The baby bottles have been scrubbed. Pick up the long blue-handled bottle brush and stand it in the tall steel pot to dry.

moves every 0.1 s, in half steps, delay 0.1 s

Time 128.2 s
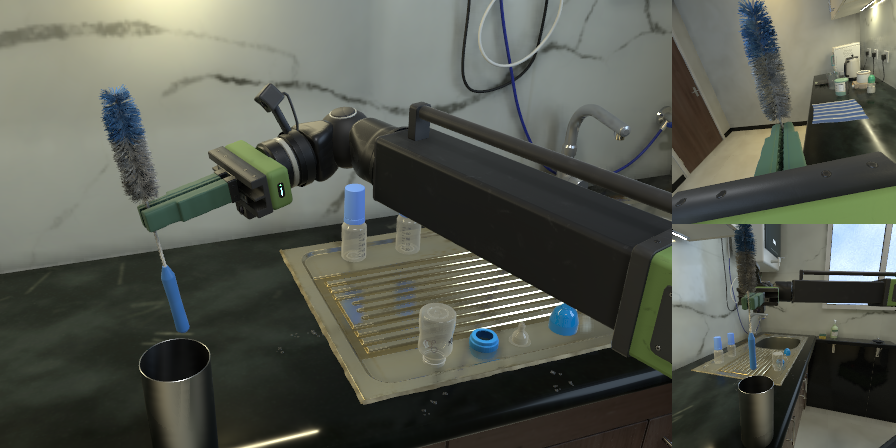C527 R446582413418515445444500583004e516572430

R494500486
hold
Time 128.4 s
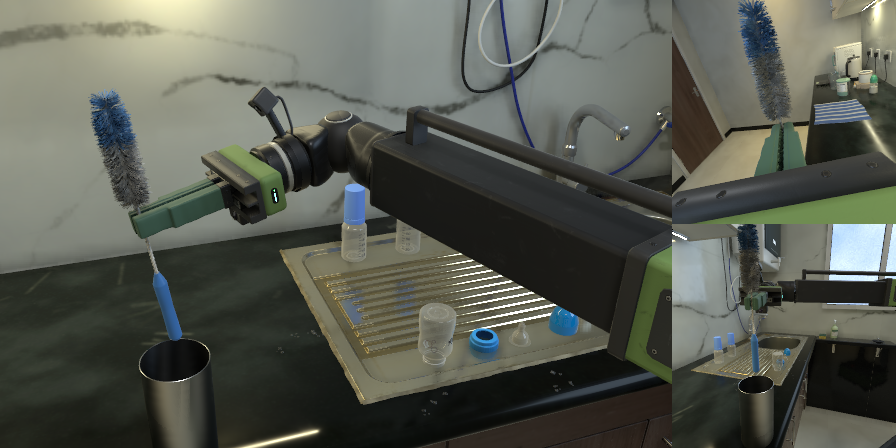C527 R445582411418515445444500583004e515572428

hold
hold
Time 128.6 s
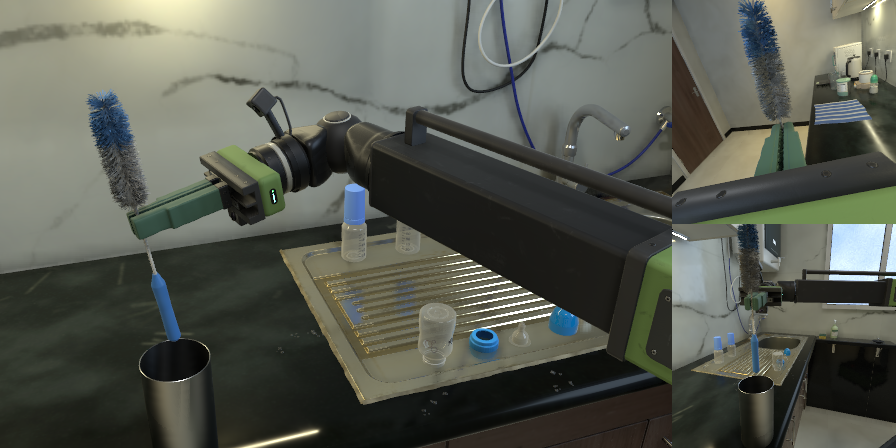C527 R445583411418515445444500583004e515572428

hold
R501506501
R501516501e500516500
R501532501e500532500
